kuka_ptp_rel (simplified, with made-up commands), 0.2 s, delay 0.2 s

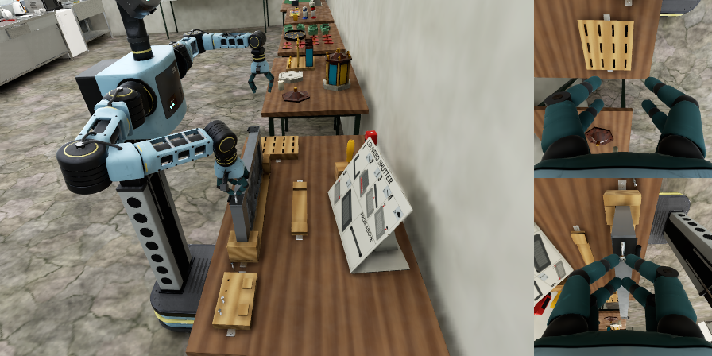R joints 84 88 -94 130 -82 71 39, 351 -258 294, 0 31 -95, -100 0 0, 6, tips 19 -12 132, 19 10 131, -19 5 131, -19 -9 131. L joints 104 98 -102 113 88 -91 16, 365 460 329, 1 1 -100, -100 -1 -1, 57, tips 18 36 131, 19 -37 131, -19 -36 131, -19 36 131. Torso joints 801. Base. Camera 562 -1030 892, -11 80 -59, 99 9 -8

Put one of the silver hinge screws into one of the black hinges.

R: PTP_REL {A1 -0.42, A2 0.14, A3 -0.28, A4 0.01, A5 -0.40, A6 -0.50, A7 -0.21}
R: GRIP(2.6)
L: GRIP(57.0)
